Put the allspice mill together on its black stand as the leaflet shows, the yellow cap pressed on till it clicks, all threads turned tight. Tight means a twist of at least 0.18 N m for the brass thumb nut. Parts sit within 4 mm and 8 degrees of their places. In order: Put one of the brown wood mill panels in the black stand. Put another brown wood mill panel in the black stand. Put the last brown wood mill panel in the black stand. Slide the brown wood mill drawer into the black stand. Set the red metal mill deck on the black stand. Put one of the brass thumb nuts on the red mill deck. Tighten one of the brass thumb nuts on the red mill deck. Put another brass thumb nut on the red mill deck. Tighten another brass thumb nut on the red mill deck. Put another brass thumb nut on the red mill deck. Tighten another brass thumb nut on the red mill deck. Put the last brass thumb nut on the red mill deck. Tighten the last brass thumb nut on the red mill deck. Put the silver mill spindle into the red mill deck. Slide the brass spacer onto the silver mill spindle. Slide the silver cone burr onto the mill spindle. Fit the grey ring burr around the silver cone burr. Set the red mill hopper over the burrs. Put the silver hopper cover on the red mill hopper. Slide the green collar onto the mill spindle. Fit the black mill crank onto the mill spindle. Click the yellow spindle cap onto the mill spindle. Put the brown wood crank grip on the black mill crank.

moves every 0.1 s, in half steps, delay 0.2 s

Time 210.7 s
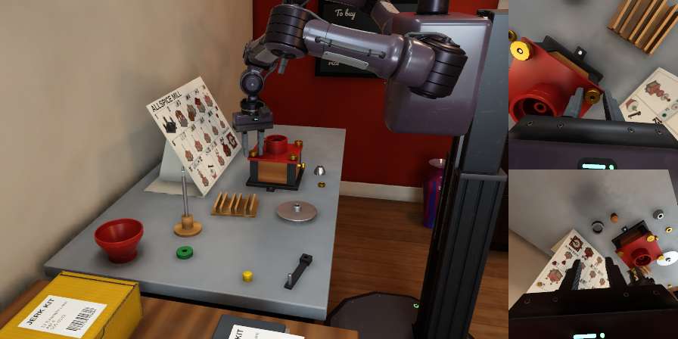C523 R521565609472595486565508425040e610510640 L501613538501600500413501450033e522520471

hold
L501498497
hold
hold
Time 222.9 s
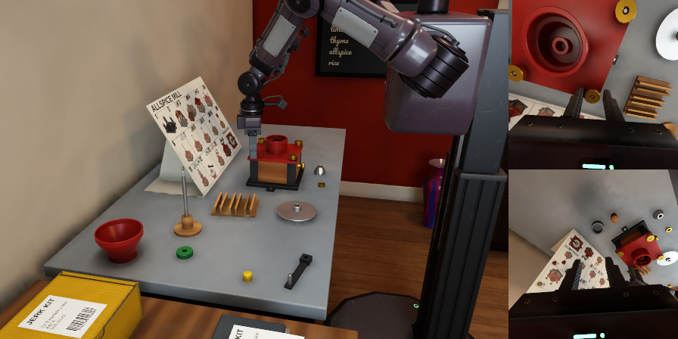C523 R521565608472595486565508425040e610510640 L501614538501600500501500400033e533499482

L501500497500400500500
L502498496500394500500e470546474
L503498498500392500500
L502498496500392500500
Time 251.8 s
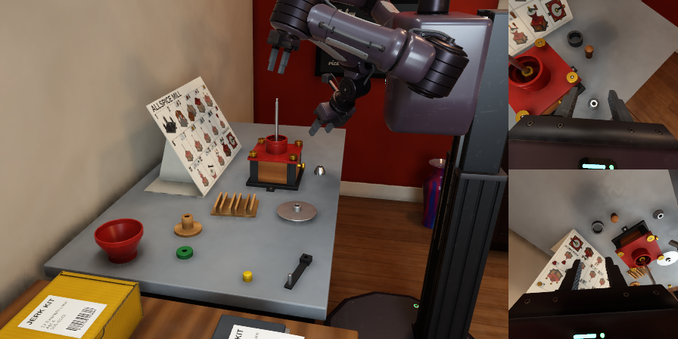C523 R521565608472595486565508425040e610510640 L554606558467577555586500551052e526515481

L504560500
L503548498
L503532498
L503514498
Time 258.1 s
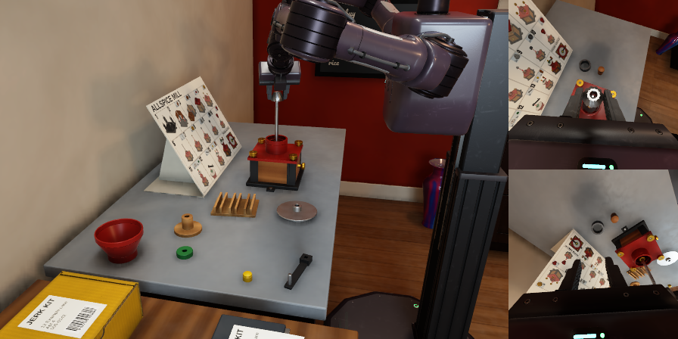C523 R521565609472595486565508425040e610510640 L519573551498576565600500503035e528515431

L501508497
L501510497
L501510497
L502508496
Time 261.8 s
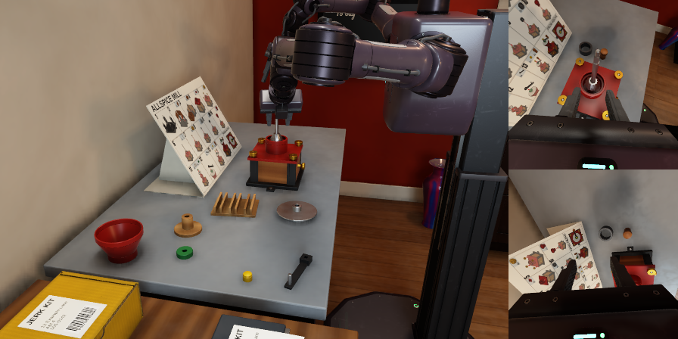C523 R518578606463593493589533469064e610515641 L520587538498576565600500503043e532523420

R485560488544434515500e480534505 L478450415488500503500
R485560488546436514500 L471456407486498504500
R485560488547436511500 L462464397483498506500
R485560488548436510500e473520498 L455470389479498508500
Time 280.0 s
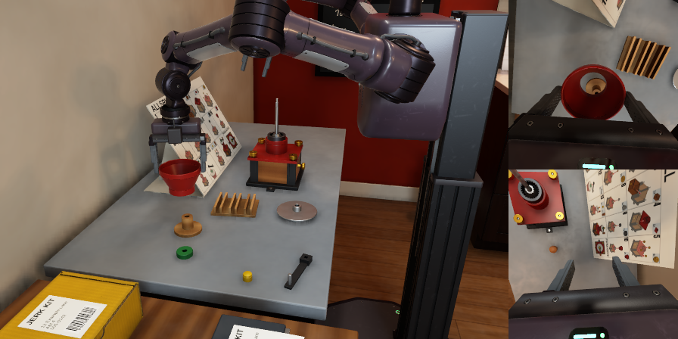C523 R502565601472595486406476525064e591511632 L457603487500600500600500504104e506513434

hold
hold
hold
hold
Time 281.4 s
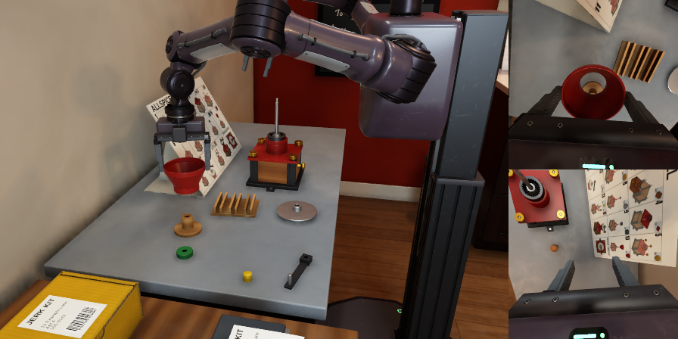C523 R504565602473595487406476525064e593511634 L460604489501600500600499504104e508513436

B460462499
B463465499
B471472500
B482482500
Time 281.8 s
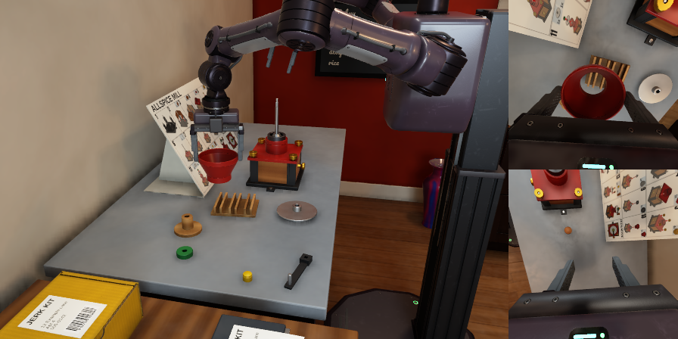C523 R526564615472595486406476525064e612511645 L481602502499600500600501503104e527513447

B493493500
hold
hold
hold
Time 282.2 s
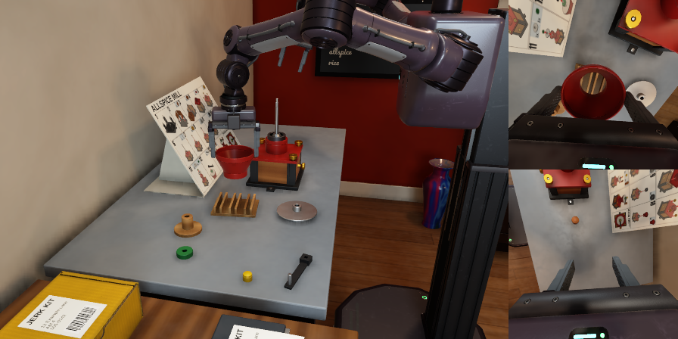C523 R533565620472595486406476525064e622510651 L488603507500600500600500504104e537513454

hold
hold
L504496500
hold
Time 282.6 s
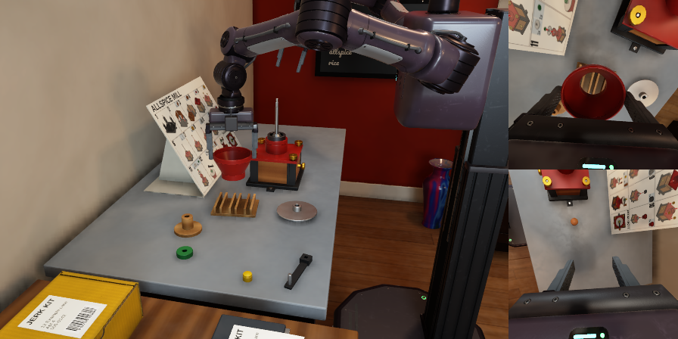C523 R533565620472595486406476525064e622511651 L488602507500600500600500503104e537513453

hold
hold
L507478503
L514456510e507472512
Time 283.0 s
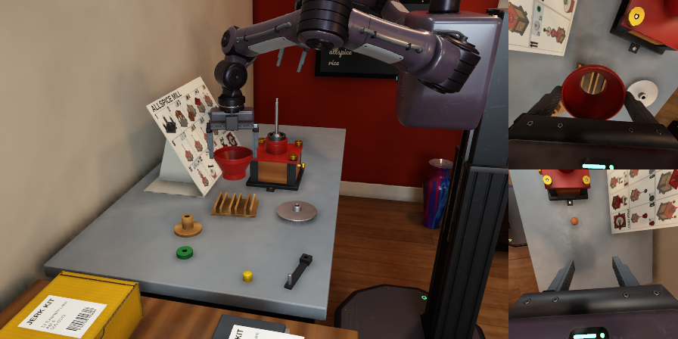C523 R533565620472595486406476525064e622511651 L488603507500600500600500503104e537513454

L523436526e514452522
L534422540e520440532
L541412552e525436541
L546410559e529436548
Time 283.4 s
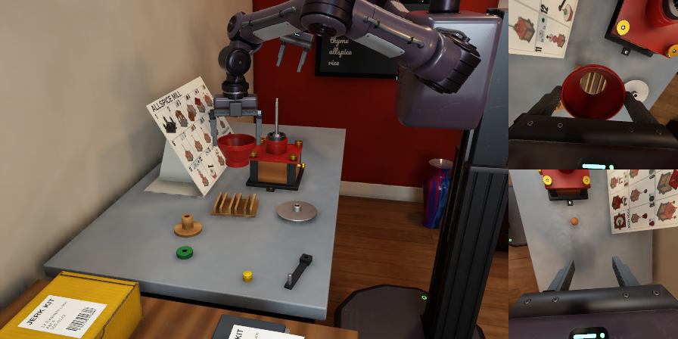C523 R533565620472595486406476525064e622511651 L491592511500600500600500504104e539507455

L549410564e535436553
L552410565e539440556
L553410566e545442557
L553414566e546450559
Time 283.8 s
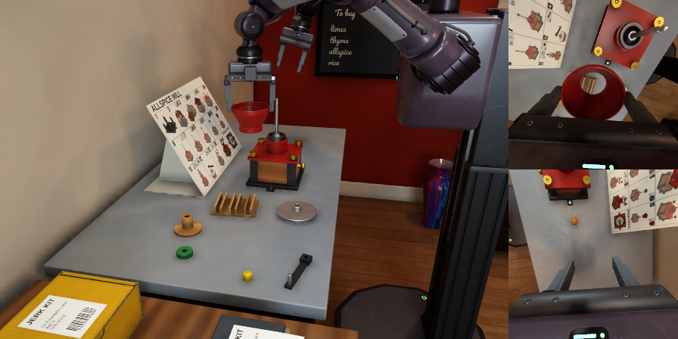C523 R533565620472595486406476525064e622511651 L503571527500600500600500503104e548489466

L554420568e548456562
L554432568e543466563
L549466561500502500500
L540508550
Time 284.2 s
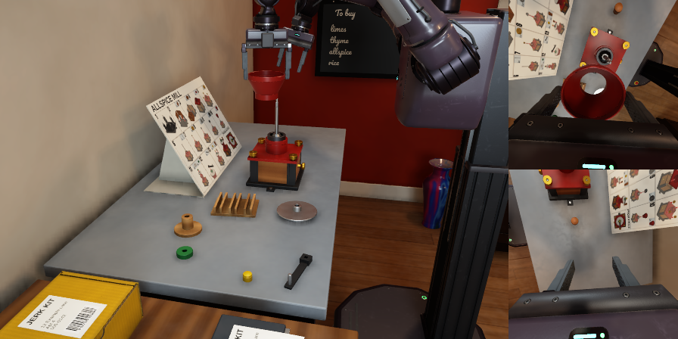C523 R533565620472595486406476525064e622511651 L513555540500600500600500504104e556480475

L523550526
L508578505
L500588496
L500586496
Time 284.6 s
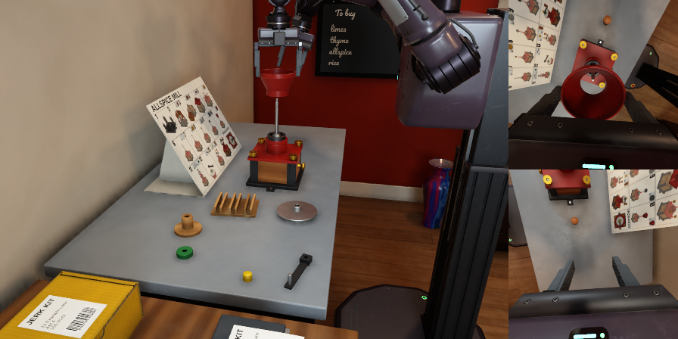C523 R533565620472595486406476525064e622511651 L520562550500600499600500503104e555482481

L503584498
L506576499
L503558498
L501536497
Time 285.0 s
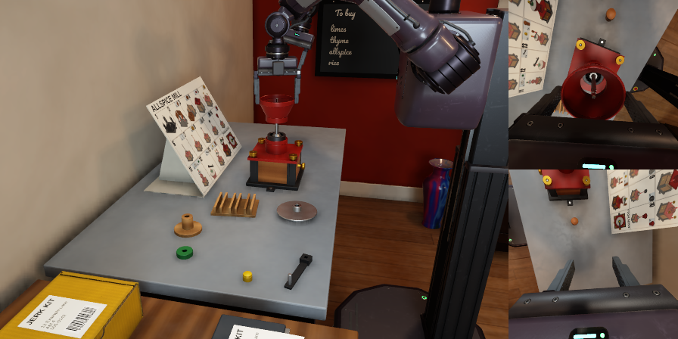C523 R533565620472595486406476525064e622511651 L519579550500600500600500503104e549489481

L501516494
hold
hold
hold
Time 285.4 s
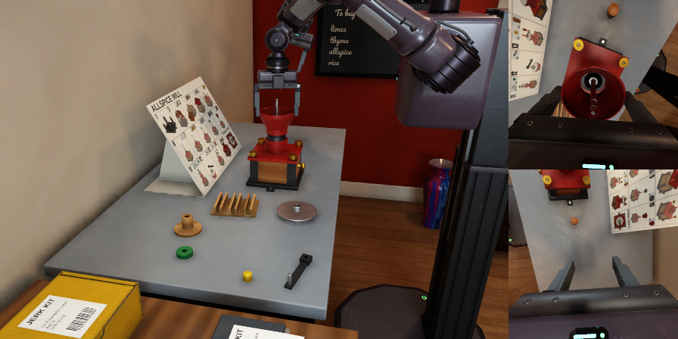C523 R533565620472595486406476525064e622511651 L519586549500600500600500503104e546493481

L502498499
L503500501
L502504503
L501506502
L502506499
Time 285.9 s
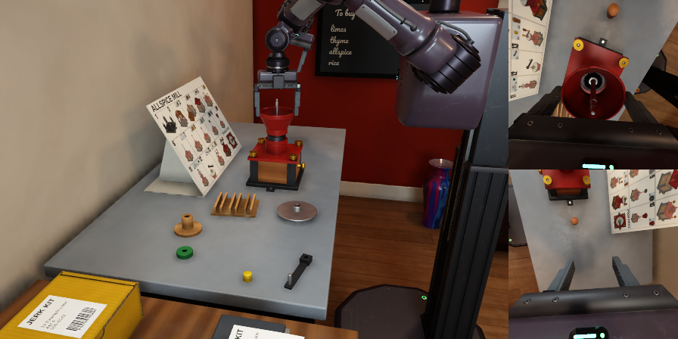C523 R533565620472595486406476525064e622511651 L519587550500600500600500503104e546493482

L503506498
L503508498
L502508496
L502508496
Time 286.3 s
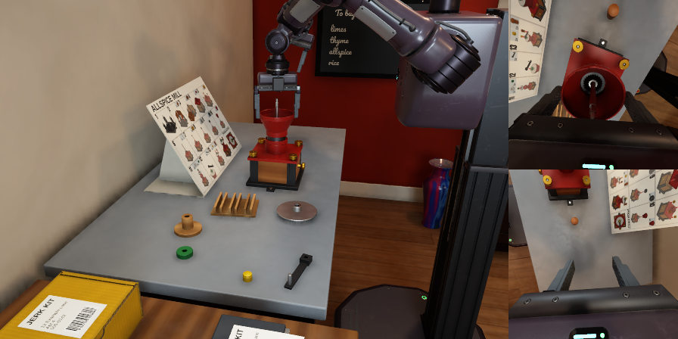C523 R533565620472595486406476525064e622511651 L519588550500600500600500503104e545494482

L502506499
L502506499500500500510
hold
hold
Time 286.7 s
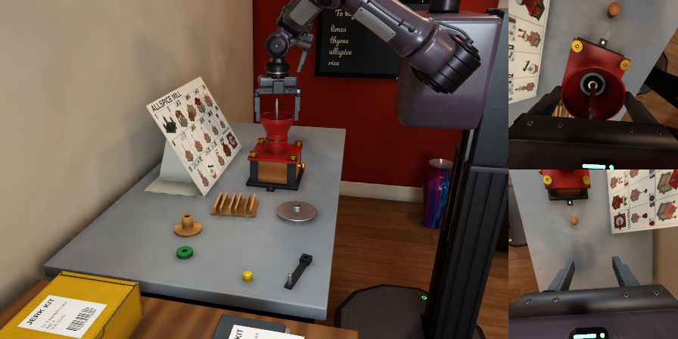C523 R533565620472595486406476525064e622511651 L519591550500600500600500503104e544495483

hold
hold
hold
hold
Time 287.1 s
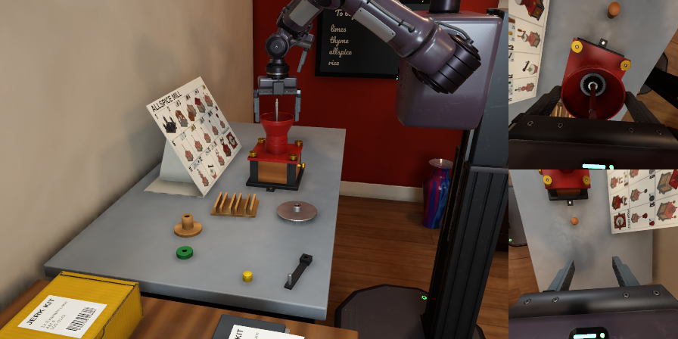C523 R533565620472595486406476525064e622511651 L519591550500600500600500503110e544495483

hold
L502480496
L501460494500500500460
L502438492500500500460
L506432480500500500460
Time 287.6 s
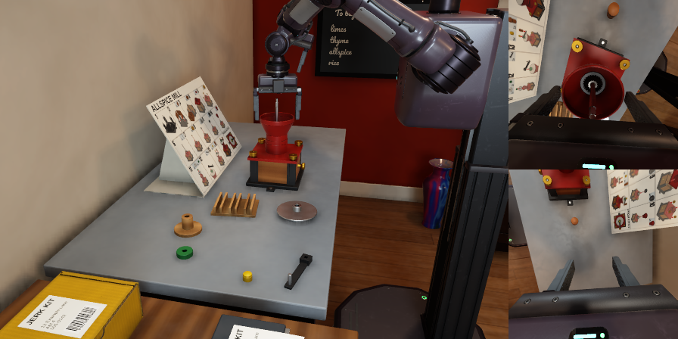C523 R533565620472595486406476525064e622511651 L519587550500600500600500503110e546493482

L512464450
L516506420500500500460
L516536401502500499460
L517550398502500499471
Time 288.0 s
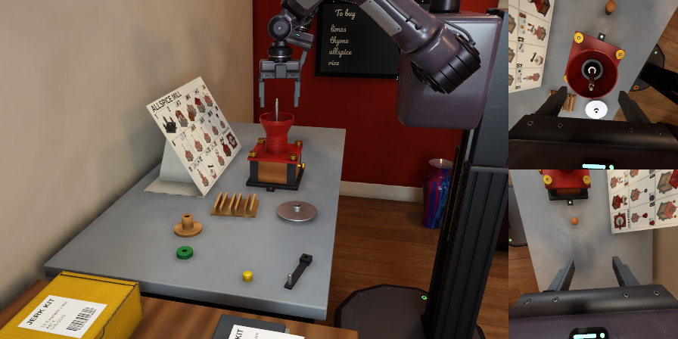C523 R533565620472595486406476525064e622511651 L521580541500600500600500503073e548489471

L520556399
L520556403
L519560406
L519564409e501542429
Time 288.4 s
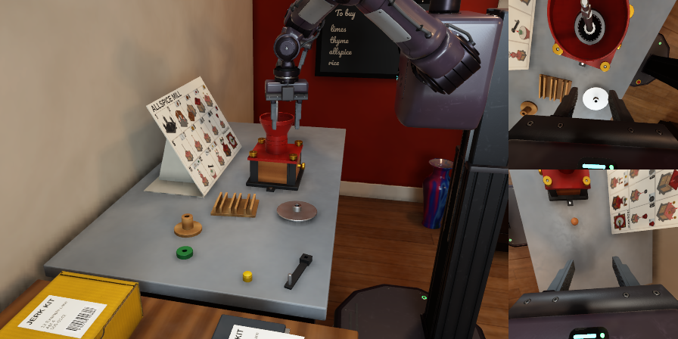C523 R533565619472595486406476525064e622511651 L525590521500600501600500503045e547493456

L517562417e500552434
L512560429e498558440
L510556444e497558453
L509554454e498548466
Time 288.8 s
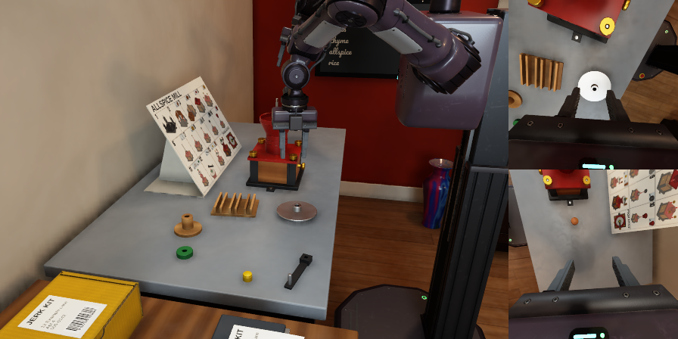C523 R533565620472595486406476525064e622511651 L528604503500600501600500503044e548502439

L508554467e496548474
L508556474e494546483
L505544485e491538494
L503530493e492528498
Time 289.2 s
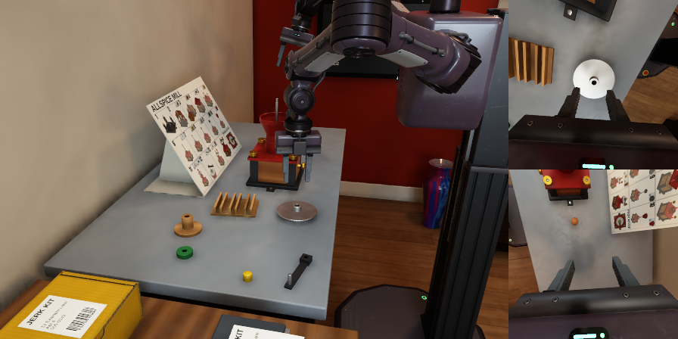C523 R533565620472595486406476525064e622511651 L530618493500600500600500503044e547516429

L501516497
L500504500
hold
hold
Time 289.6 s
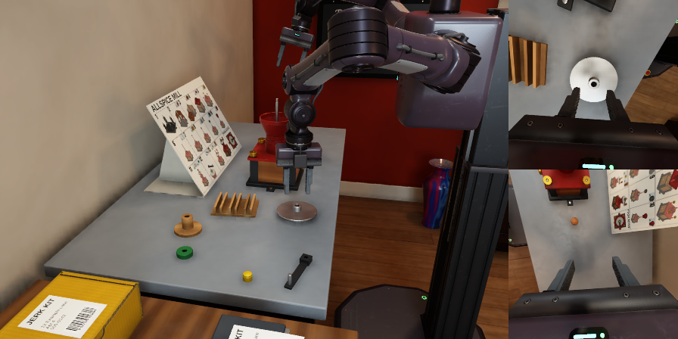C523 R533565620472595486406476525064e622511651 L530622492500600500600500503044e546519428

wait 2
L503516501
L504534500498498501500e486526508
L504544500e485540507
L503544501e489536505
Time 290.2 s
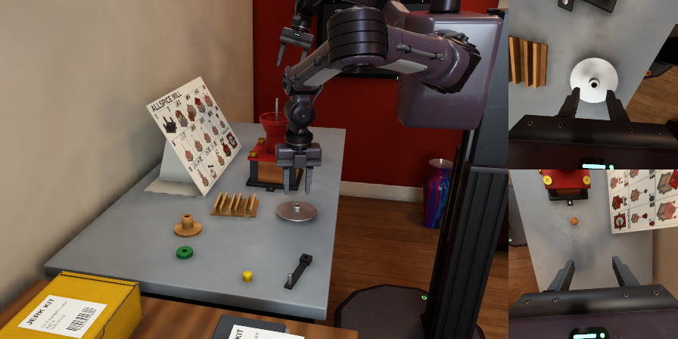C523 R533565620472595486406476525064e622511651 L530625493500600500600500503044e545522429

L502536499e491528505
L502524499e496522500
L502512499
hold
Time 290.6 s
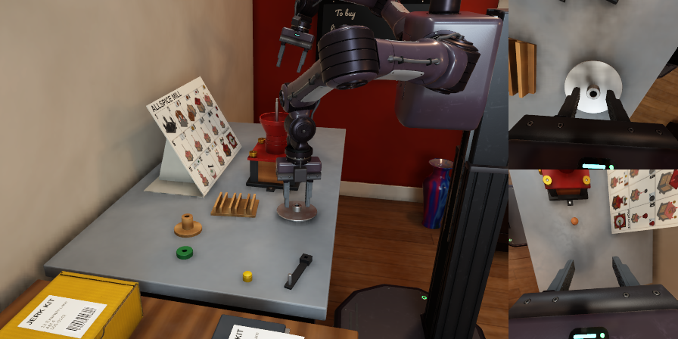C523 R533565620472595486406476525064e622511651 L530633493500600499600500503044e543528430

hold
L502500499500500500460
L502500499500500500460
L502498499500500500460
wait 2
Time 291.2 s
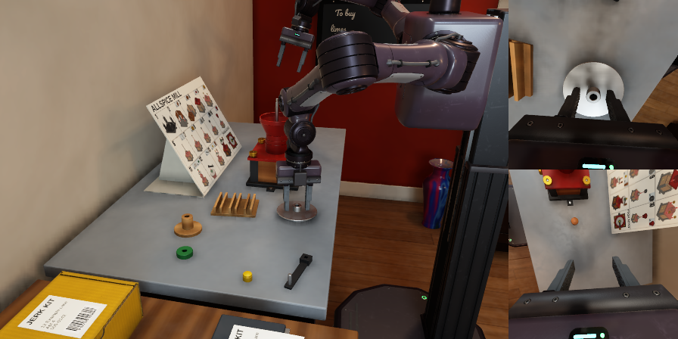C523 R533565620472595486406476525064e622511651 L530635493500600499600500504044e543529430

L502500499500500500467
hold
hold
hold
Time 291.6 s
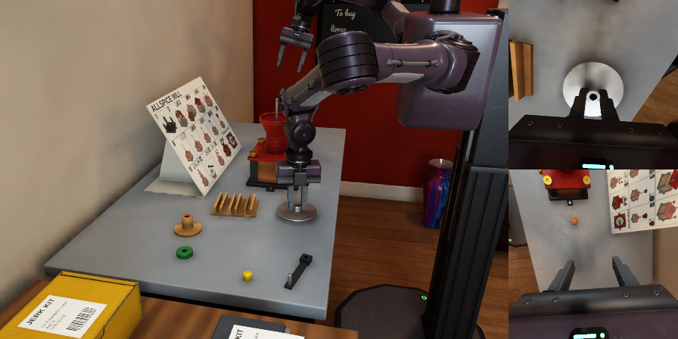C523 R533565620472595486406476525064e622511651 L530635493500600499600500504022e543529430

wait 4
L502480499
L502456499
L501428502
L501408506
L500400512e512450500
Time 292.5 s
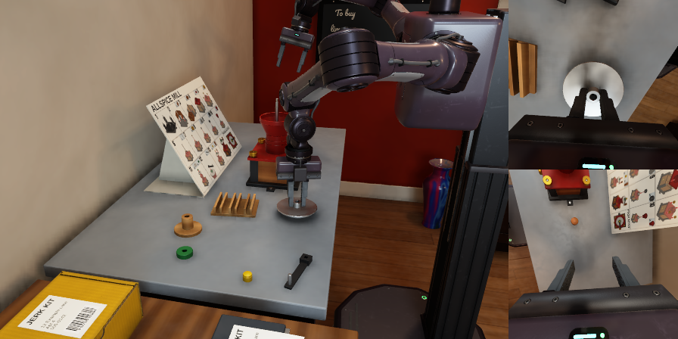C523 R533565620472595486406476525064e622511651 L530628493500600499600500504022e545525428

L497402518e508436514
L495404526500502500500e510424524
L494404532e512426530
L494402544e512424542
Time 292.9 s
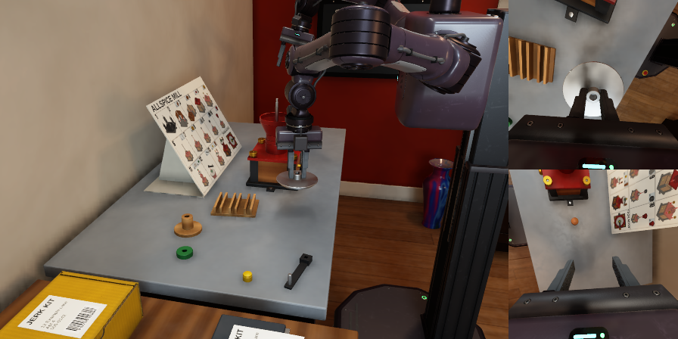C523 R533565619472595486406476525064e622511651 L530609496500600500600500504022e547516429

L491400555e510422555
L488404568e513422570
L487410578e509434579
L485418587e512438589
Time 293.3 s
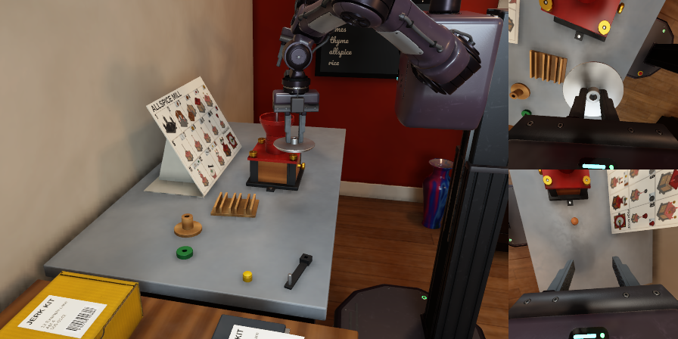C523 R533565620472595486406476525064e622511651 L527585507500600500600500503022e551495441

L484426592e513446598
L482432596e510462600
L483440598e509476602
L485456589e516480598
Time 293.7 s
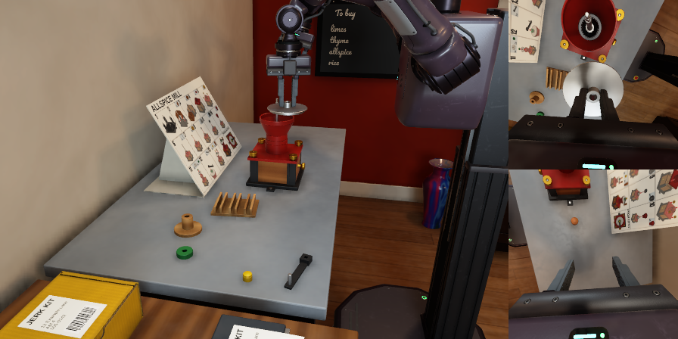C523 R533565620472595486406476525064e622511651 L524568527500600499600500503022e554483461

L488476576e517488588
L490506556e499506564
L493534537e484520543
L496542517
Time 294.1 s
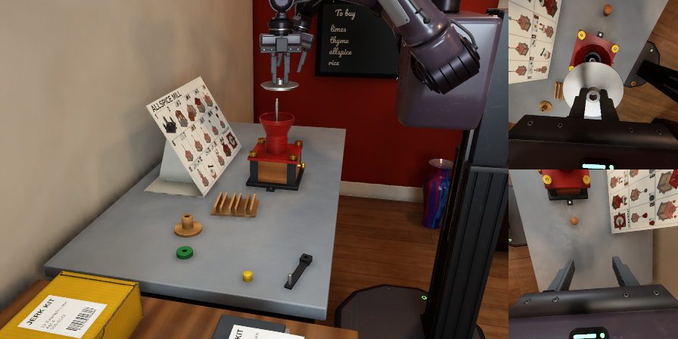C523 R533565620472595486406476525064e622511651 L521560545500600499600500503022e557480477

L499532503
L503516498
hold
hold
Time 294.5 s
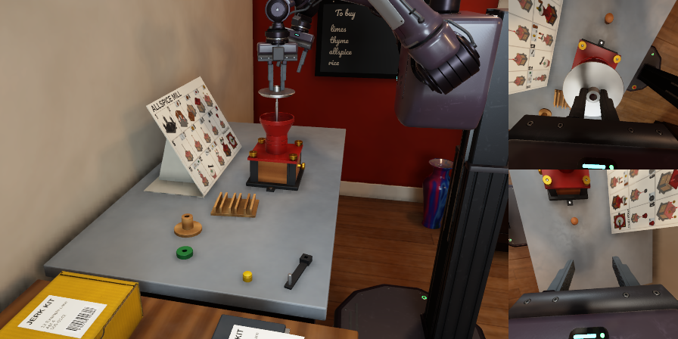C523 R533565620472595486406476525064e622511651 L519568550500600500600500503022e554484482

hold
L502500496
L501504494
L503506493
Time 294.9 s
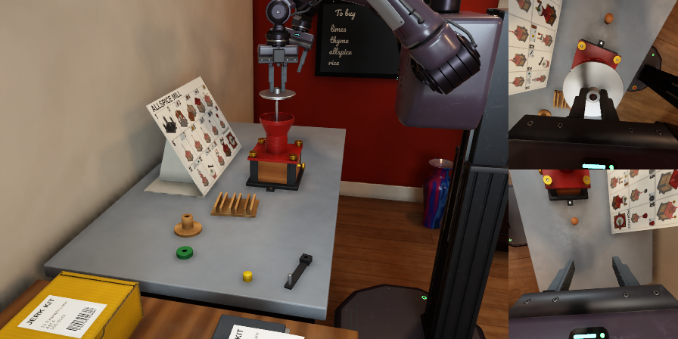C523 R533565620472595486406476525064e622511651 L519568550500600500600500503022e553484482

L502508496
L503510498500500500500
L503510498
L501510497
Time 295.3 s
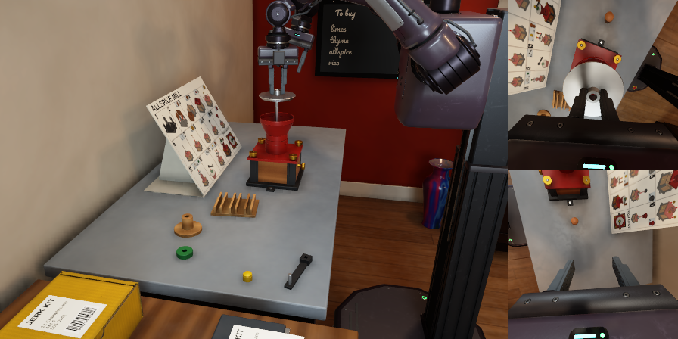C523 R533565620472595486406476525064e622511651 L520570550500600500600500503022e553485481

L501510497
L502508496
L502508496
L503510498
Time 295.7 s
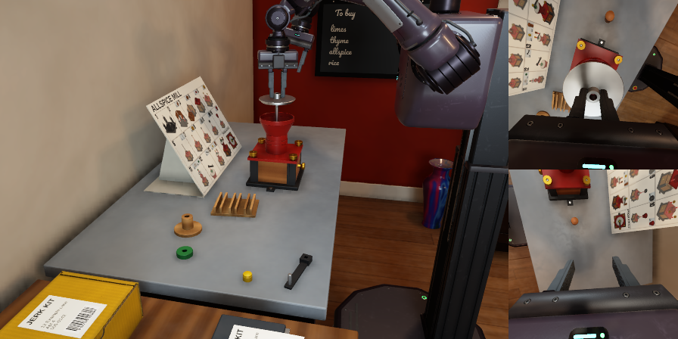C523 R533565620472595486406476525064e622511651 L519573550500600499600500503022e552486482

L503510498
L501508497
L501508497
L502510496
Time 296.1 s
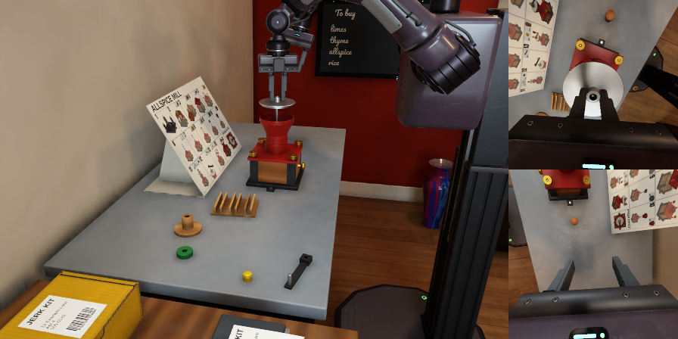C523 R533565620472595486406476525064e622511651 L520575550500600499600500503022e551487482

L502510496
L502510496
L502510499
L502508499
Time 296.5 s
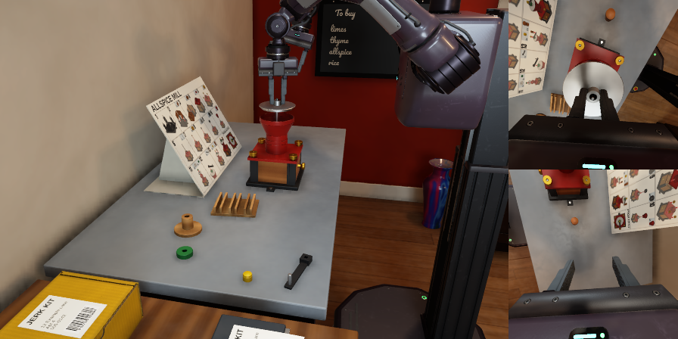C523 R533565620472595486406476525064e622511651 L520578550500600499600500502022e550488482

L502508496
L502510496
L502510496
L501510497
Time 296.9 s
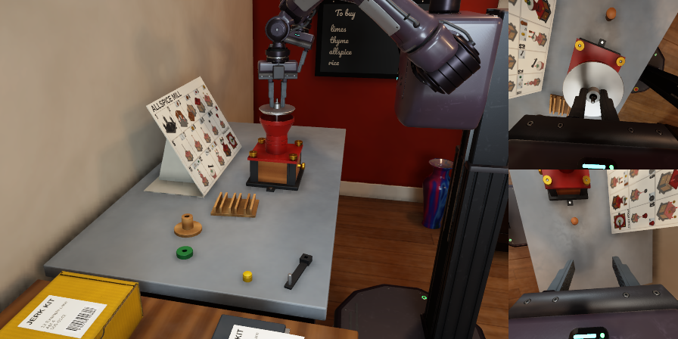C523 R533565620472595486406476525064e622511651 L520580550500600499600500503022e549489482

L502510499
L503508498
L502508496
L502510496
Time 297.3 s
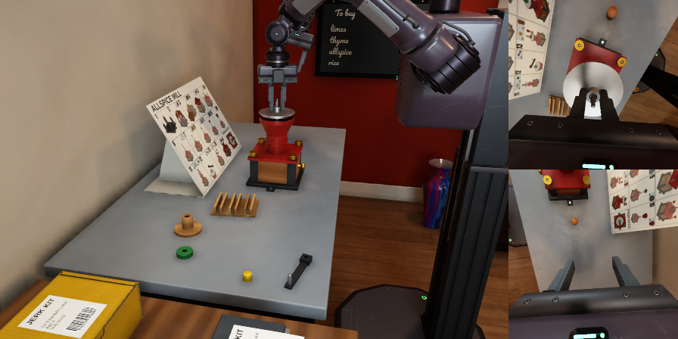C523 R533565620472595486406476525064e622511651 L519583550500600499600500503022e548490482

L502510496
L501508497500500500518
hold
hold
